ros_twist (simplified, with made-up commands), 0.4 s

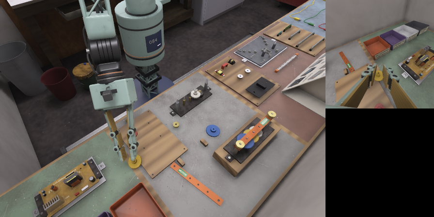R 713 -550 79, 61 -31 -73, -61 -77 -18, 24. Camera 1000 -601 648, -49 36 -79, 63 77 -4

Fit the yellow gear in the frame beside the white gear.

twist: {linear: {x: 0.015, y: 0.005, z: -0.071}, angular: {x: 0.00, y: 0.00, z: 0.00}}
gripper: {position: 0.024}
